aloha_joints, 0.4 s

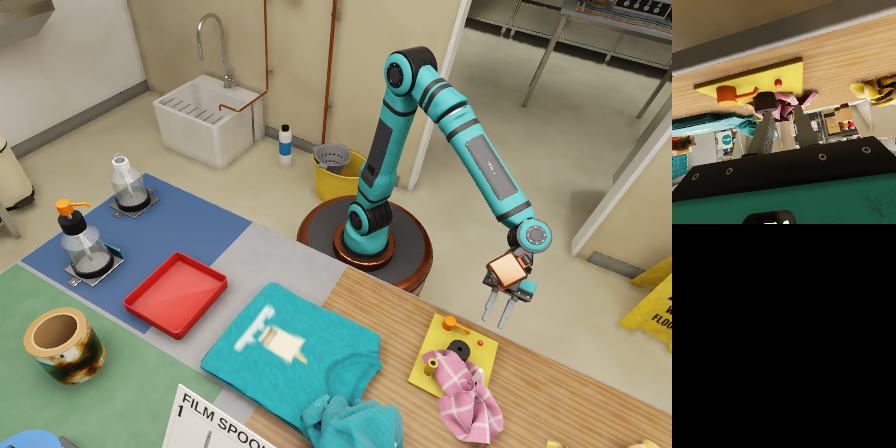R joints -51 -1 117 -64 54 99, 583 390 80, 79 -17 -59, 20 98 0, 28. Base. Camera 1221 95 917, -69 -13 -71, -28 96 9
[-0.891, -0.018, 2.047, -1.109, 0.937, 1.721, 0.25, 0.000, 0.000, 0.000]

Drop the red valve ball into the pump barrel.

[-0.886, -0.020, 2.051, -1.110, 0.932, 1.720, 0.25, 0.000, 0.000, 0.000]
